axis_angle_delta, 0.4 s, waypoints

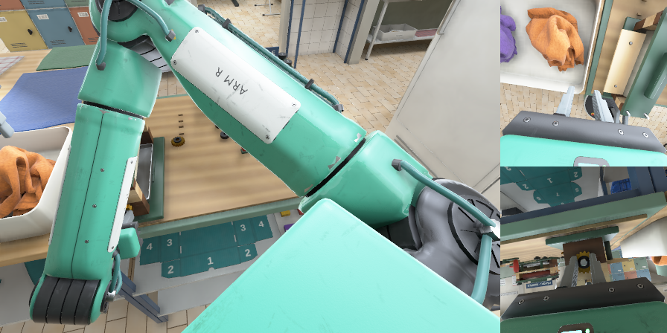R 501 -45 71, 74 -45 -50, 52 86 0, 21. L 706 47 239, 1 -1 -100, -51 -86 0, 34. Base. Head -44 47. Camera 113 -54 534, 49 -47 -74, -69 -72 0

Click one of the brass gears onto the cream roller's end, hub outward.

right position: 1.0 -0.5 -0.1; rotation: 0.23 0.96 -0.16 0.1; gripper: 0.0
left position: 0.0 0.0 0.0; rotation: -0.93 -0.38 0.05 0.1
base: 0.0 0.0 0.0
